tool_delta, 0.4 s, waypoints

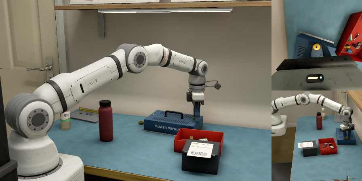R 261 476 1399, 1 100 0, -5 0 -100, 35. Base. Camera 546, 0 24 97, 100 2 0

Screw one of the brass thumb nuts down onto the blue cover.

R499500499500500444500
